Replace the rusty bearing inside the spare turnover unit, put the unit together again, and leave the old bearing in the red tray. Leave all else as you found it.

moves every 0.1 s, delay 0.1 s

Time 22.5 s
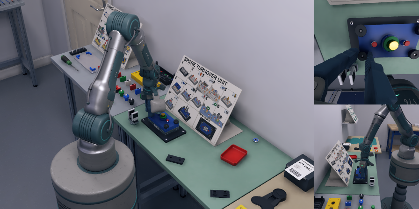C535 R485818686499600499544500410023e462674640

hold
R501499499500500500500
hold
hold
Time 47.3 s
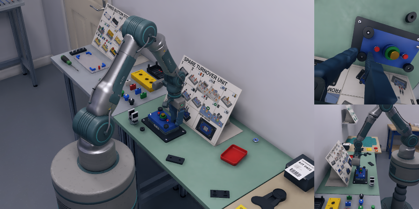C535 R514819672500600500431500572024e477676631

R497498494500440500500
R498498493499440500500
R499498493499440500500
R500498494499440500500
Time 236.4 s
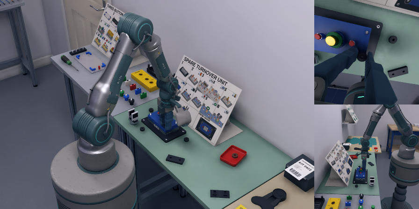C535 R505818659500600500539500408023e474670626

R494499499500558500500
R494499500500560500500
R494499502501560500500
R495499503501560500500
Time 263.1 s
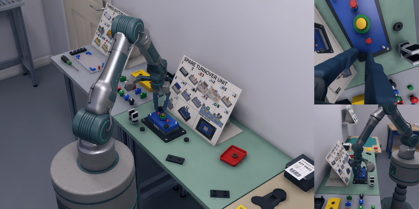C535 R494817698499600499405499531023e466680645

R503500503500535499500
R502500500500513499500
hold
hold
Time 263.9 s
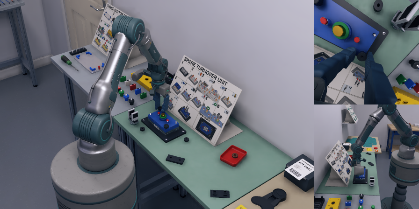C535 R494818699499600500417500556032e466680645

R497495492501442500500
R499495491500441500500
R501495491500440500500
R502496493500440500500
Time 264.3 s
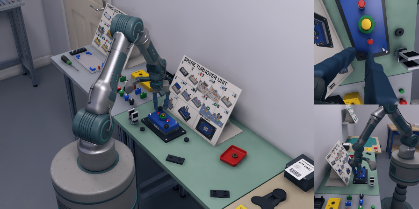C535 R494816696500600500404500471029e465678643

R504497493500441500500
R505499493499441500500
R506500495499440500500
R506501497500440500500
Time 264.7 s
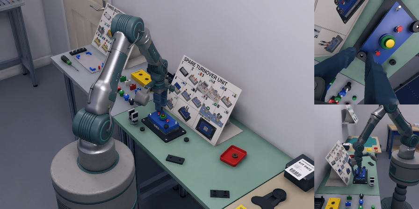C535 R496816694500600500463500407029e466677642

R507502498500440500500
R507502499500441500500
R506502501500441500500
R505501503500444500500
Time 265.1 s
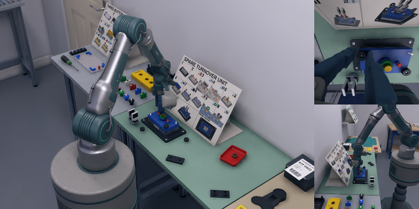C535 R499817694499600500549500413029e468679642

R503500503500465499500
R500500500501488499500
R499499499501499500500
hold
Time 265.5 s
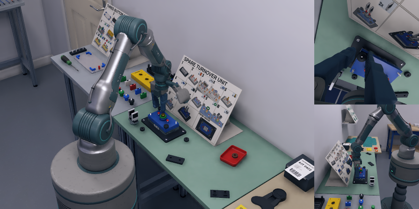C535 R499818695500600500574500433029e468680643

hold
R499499499500500500471
R499499499500504500500
R497499498500525500500
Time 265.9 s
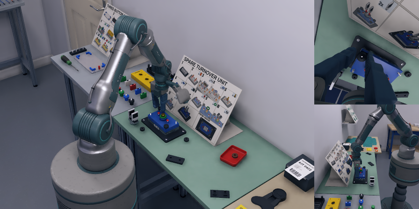C535 R499818695500600500572500431024e468680643

R495499497500547499500
R494499497500558500500
R493499499501560500500
R493499500501560500500
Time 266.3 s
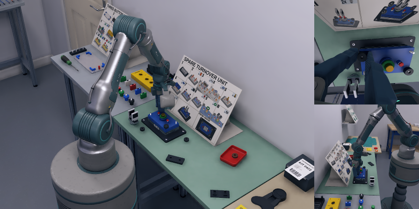C535 R497818694501600500502500400023e467679643

R494499502501560501500
R494499503501560501500
R495499504501559500500
R496499505501559500500
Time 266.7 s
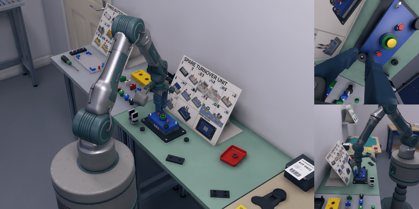C535 R495818695500600499423500436023e466679644

R498499506501560500500
R499499506501560499500
R501499506501559499500
R502499506501559499500
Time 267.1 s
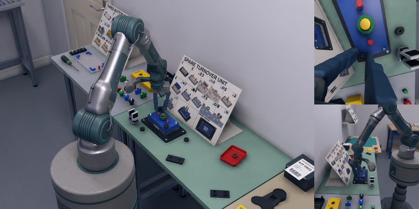C535 R494818698499600499402499520023e466680645

R503499505501556498500
R503499503501535498500
hold
R501499500501501499500
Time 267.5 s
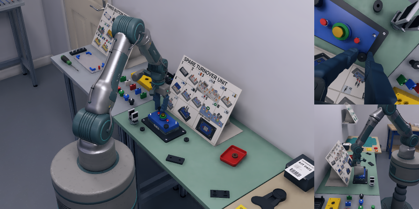C535 R495818699499600500426500568023e466680645

hold
hold
R500499500500499499510
R499498500500495499506
R498497499500475500500
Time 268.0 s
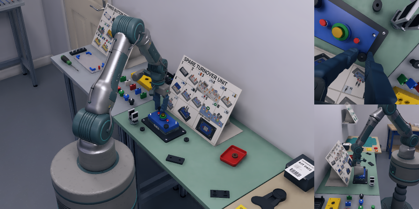C535 R495818699500600500426500567023e466680645

R496496496500452500500
R497495492500441500500
R498495491500440500500
R501496491500441500500
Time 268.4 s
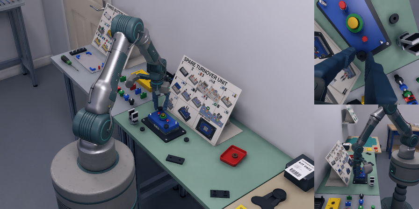C535 R493817698500600500400500504029e465678643

R503496492500440500500
R504497493500440500500
R505498493500441500500
R506500495499441500500
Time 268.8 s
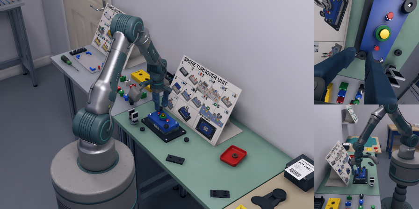C535 R495816695500600501434501425029e466677642

R506501496499440500500
R507502498500440500500
R507502499500441500500
R506502502500441500500
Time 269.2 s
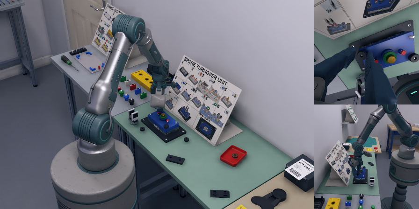C535 R498817694500600500518500402029e468678642

R505502504500444500500
R503501502501465500500
R500500499501488500500
hold
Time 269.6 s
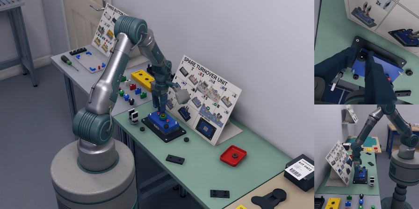C535 R499818695499600500574500432029e469680643

R499498499500500499500
hold
hold
R500499499500501500471
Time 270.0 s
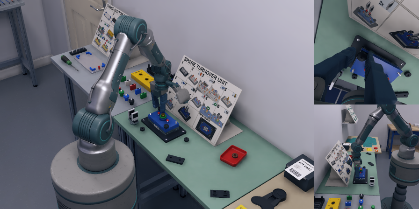C535 R499818695500600500574500433029e468680643

R499499500500505500500
R497499499500525500500
R495499497500547500500
R494499498500558500500
